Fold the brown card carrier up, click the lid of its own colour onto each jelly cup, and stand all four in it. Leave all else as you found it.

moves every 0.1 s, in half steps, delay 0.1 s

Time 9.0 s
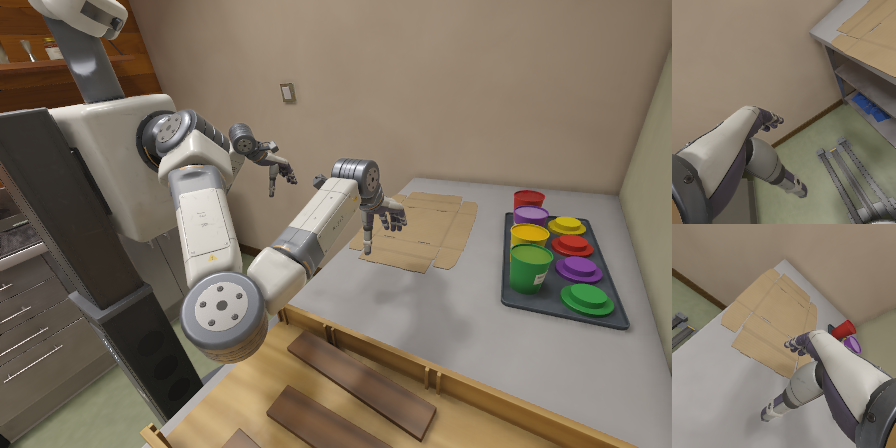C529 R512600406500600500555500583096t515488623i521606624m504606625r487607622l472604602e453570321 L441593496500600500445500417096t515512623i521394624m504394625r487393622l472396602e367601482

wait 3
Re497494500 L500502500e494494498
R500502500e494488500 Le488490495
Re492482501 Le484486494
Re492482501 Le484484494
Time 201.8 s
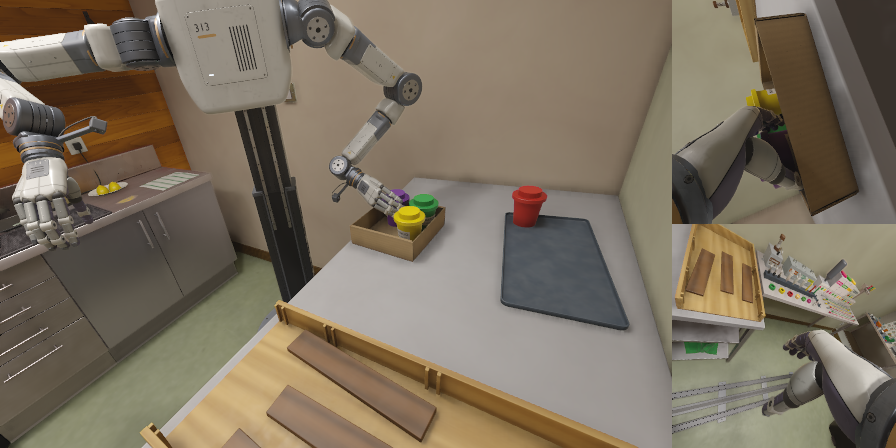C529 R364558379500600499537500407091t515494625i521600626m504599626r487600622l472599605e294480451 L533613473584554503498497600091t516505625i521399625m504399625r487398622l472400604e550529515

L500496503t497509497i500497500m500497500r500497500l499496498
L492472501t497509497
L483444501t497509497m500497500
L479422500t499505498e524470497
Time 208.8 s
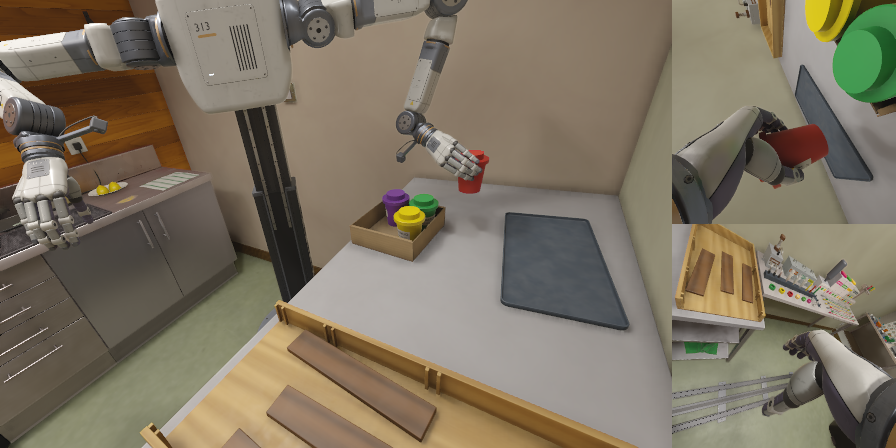C529 R364558379500600499537500407091t515494625i521600626m504599626r487600622l472599605e294480451 L576582453583554484521497598063t517494626i521417626m503416625r487396622l472397603e573479492

L378498503500488500500
L377498502500488500500
L378500503498488499500
L377500502498488499500
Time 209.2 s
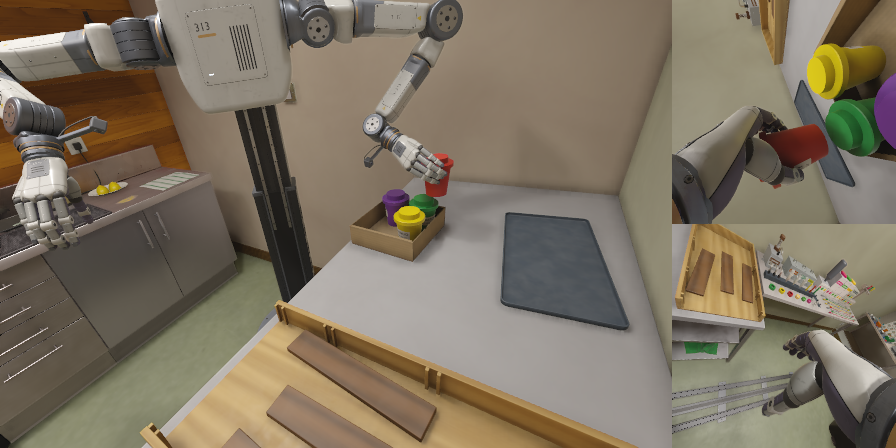C529 R364558379500600499537500407091t515494625i521600626m504599626r487600622l472599605e294480451 L553582454584554491512497599063t517494626i521417626m503416625r487396622l472397603e570497501

L375500504500488500500
L377500502500488500500
L382512502500488500500
L391528501500488500500e402624543
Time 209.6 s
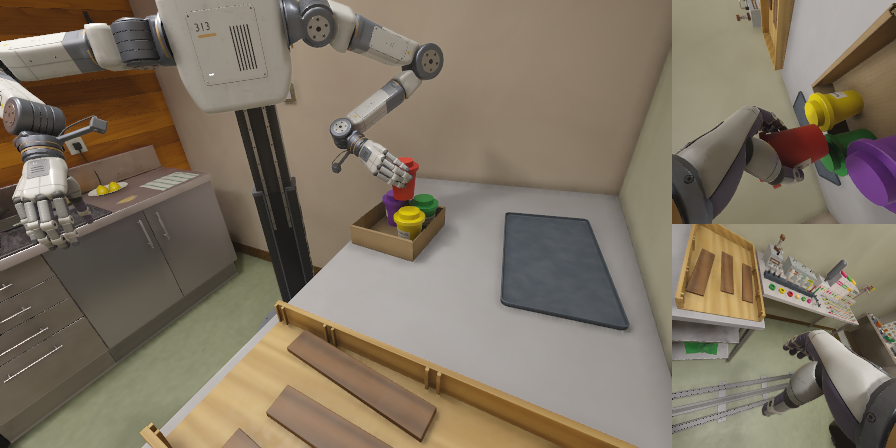C529 R364558379500600499537499407091t515494625i521600626m504599626r487600622l472599605e294480451 L529582455584553498504498600063t517494626i521417626m503416625r487396622l472397603e557523510

L425554501500492500500e407592547
L459572502500494500500e426560539
L487558502e460528521
L497530500
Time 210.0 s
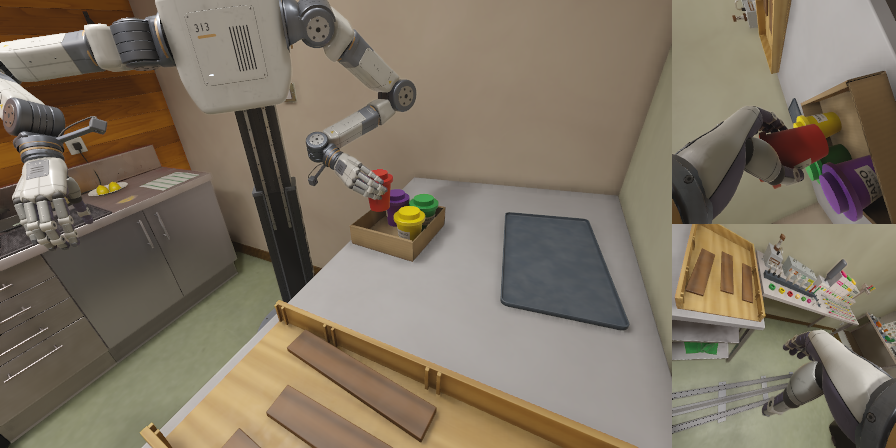C529 R364558379500600499537499407091t515494625i521600626m504599626r487600622l472599605e294480451 L516593456585553503498497600063t517494626i521417626m503416625r487396622l472397603e542536517

hold
L500500500
hold
hold
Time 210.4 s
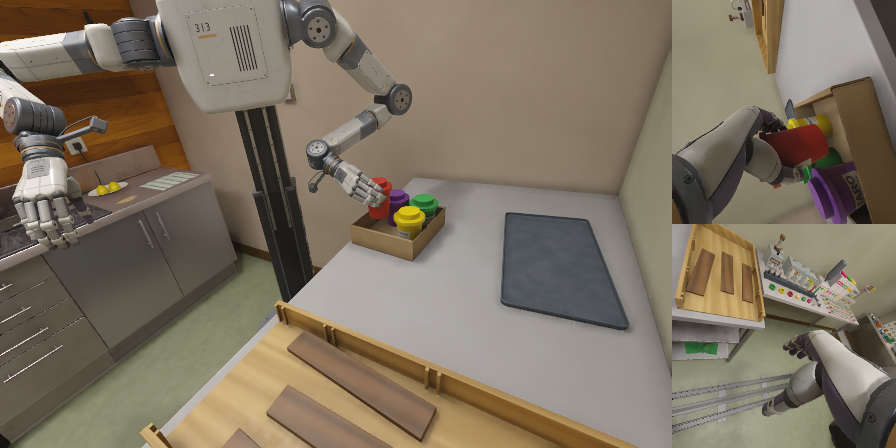C529 R364558379500600499537500407091t515494625i521600626m504599626r487600622l472599605e294480451 L516595455584554503498497600063t517494626i521417626m503416625r487396622l472397603e542537517

L500530500
L503560497
L504578495
L504572495
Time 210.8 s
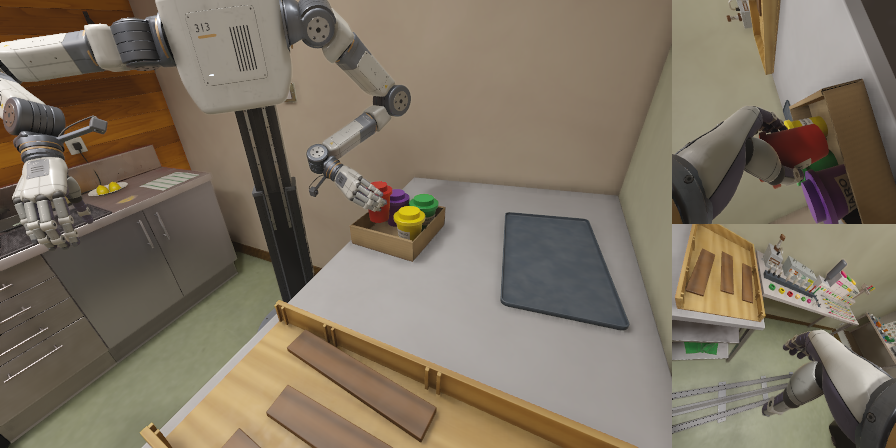C529 R364558379500600499537499407091t515494625i521600626m504599626r487600622l472599605e294480451 L517602455585553503498497600063t517494626i521417626m503416625r487396622l472397603e539539517

L503556497
L501536498
L503522500
L503518500
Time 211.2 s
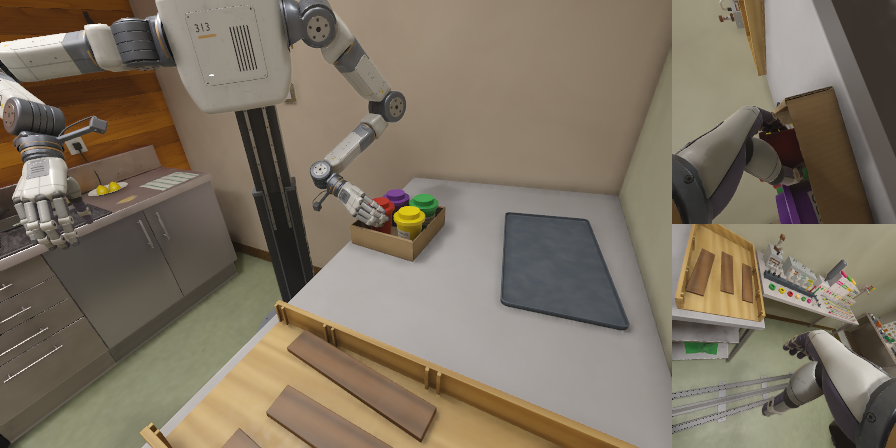C529 R364558379500600499537499407091t515494625i521600626m504599626r487600622l472599605e294480451 L517612455584553503498497600063t517494626i521417626m503416625r487396622l472397603e536542516

L503512500
L500504500
hold
hold
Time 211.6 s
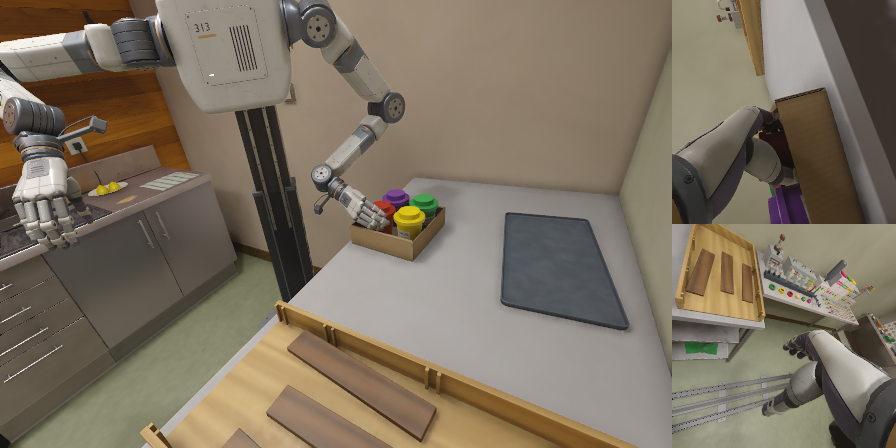C529 R364558379500600499537499407091t515494625i521600626m504599626r487600622l472599605e294480451 L518614455584554503498497600063t516494626i521416626m503415625r487396622l472397603e536542516

Lt500488500i500505500m500505499
Lt499500500i500501500m500501500
Lt500502500i500498500m500498500r500498500l500499499
Lt500504500i500496500m500496500
Lt500511499i500485500m500484500
Lt499512499m501485500
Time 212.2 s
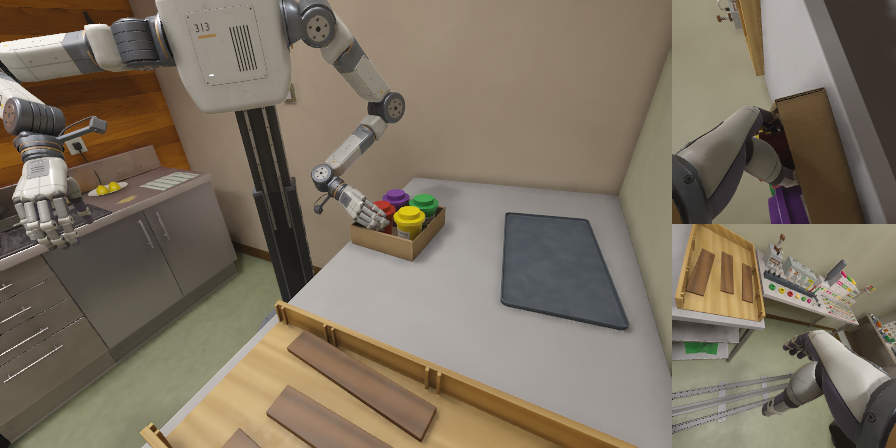C529 R364558379500600499537499407091t515494625i521600626m504599626r487600622l472599605e294480451 L518614455584554503498497600084t516503625i521404627m503404626r487393622l472399604e536542516

Lt499506500i500491499m501491500
hold
Lt500499500r500502500l500498499
Lr500505500l500501500
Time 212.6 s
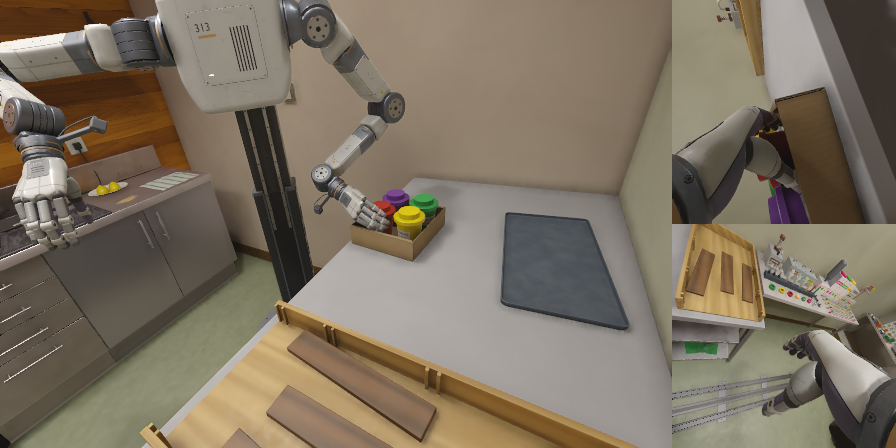C529 R364558379500600499537499407091t515494625i521600626m504599626r487600622l472599605e294480451 L518614455584554503498497600092t515507624i521400626m504399626r487394622l472399604e536542516

hold
hold
L490474499l500502501
L482444500e510490501
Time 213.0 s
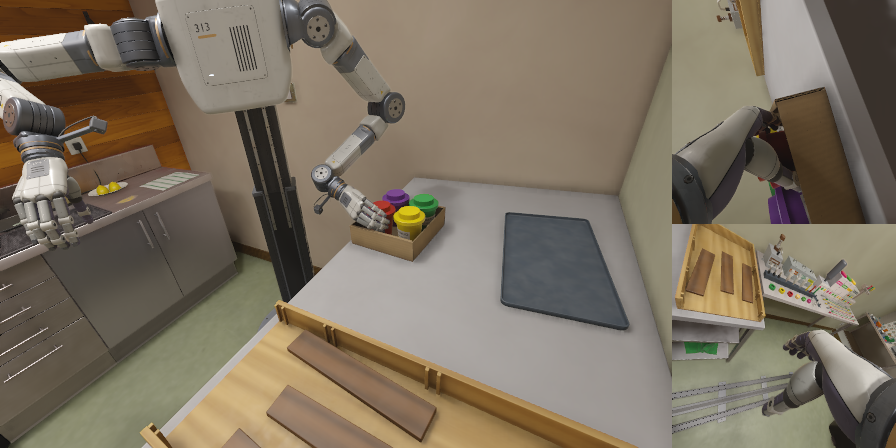C529 R364558379500600499537499407091t515494625i521600626m504599626r487600622l472599605e294480451 L517613455584554503499497600092t515506625i521400626m504399626r487398622l473400604e536542516

L474424499
L474418499
L470408498e495492522
L467398498e478494544
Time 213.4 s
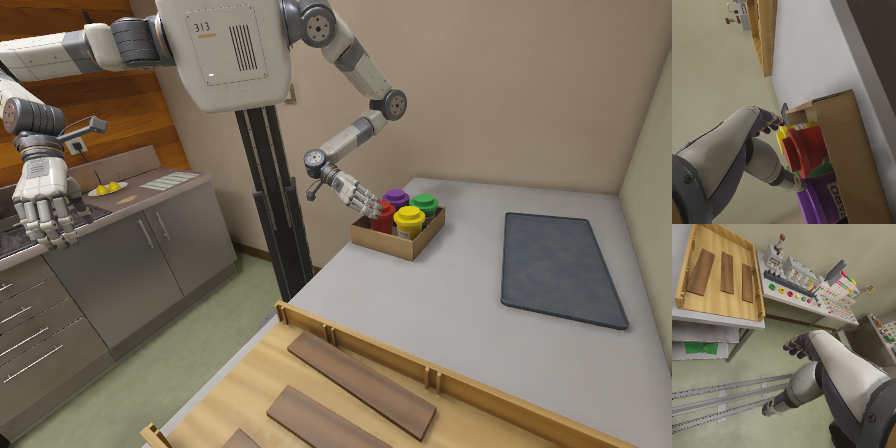C529 R364558379500600499537500407091t515494625i521600626m504599626r487600622l472599605e294480451 L512597454584554502499497600093t515507624i521400626m504399626r487398622l473402605e538540518

L467398501e459496560
L472406502e453498560
L483440501e466498539
L494474498e483500517
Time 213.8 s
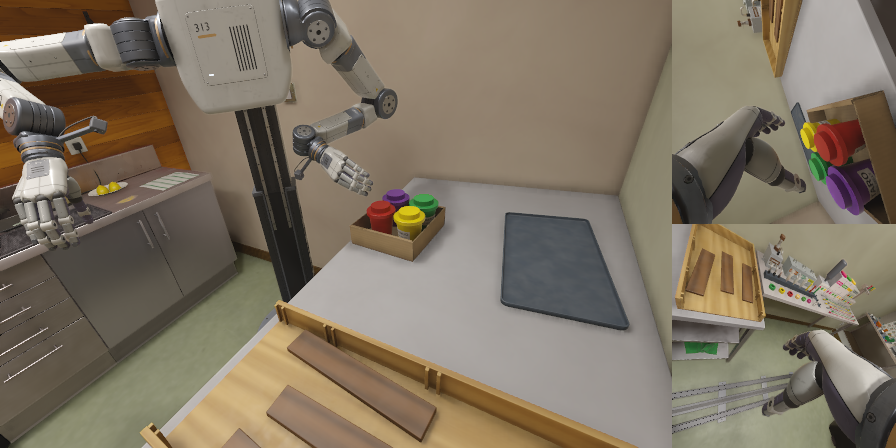C529 R364558379500600499537499407091t515494625i521600626m504599626r487600622l472599605e294480451 L507580455584554503498497600093t515507624i521400626m504399626r487398622l473402605e531539528

hold
hold
hold
hold
